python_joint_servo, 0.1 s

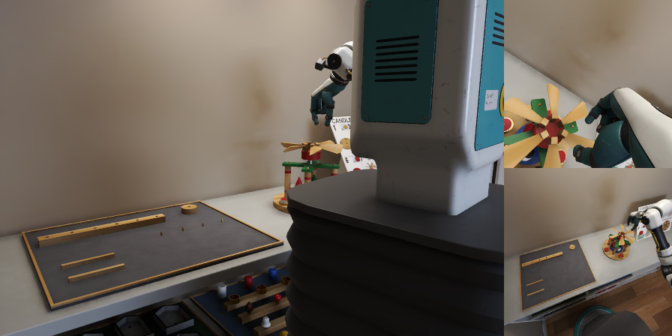R joints 32 49 103 40 -95 21, 508 -475 1094, 0 0 -100, 97 -24 0, 21, tips 15 22 125, 15 73 125, 7 44 74, -10 40 66, -21 39 60. Torso joints 377. Base. Camera -247 580 1205, 70 -69 -20, -70 -71 0
arm.servo_j([0.567, 0.851, 1.804, 0.699, -1.661, 0.358])
arm.gripper.move(0.021)
arm.move_thumb(0.015, 0.022, 0.125)
arm.move_index(0.015, 0.073, 0.125)
arm.move_middle(0.007, 0.044, 0.074)
arm.move_ring(-0.010, 0.040, 0.066)
arm.move_little(-0.021, 0.039, 0.060)
torso.move(0.377)
base.move(0.000, 0.000, 0.000)

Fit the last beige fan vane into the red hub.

arm.servo_j([0.554, 0.969, 1.897, 0.821, -1.696, 0.447])
arm.gripper.move(0.065)
arm.move_thumb(0.016, -0.011, 0.124)
arm.move_index(0.015, 0.105, 0.124)
arm.move_middle(0.006, 0.044, 0.074)
arm.move_little(-0.022, 0.039, 0.059)
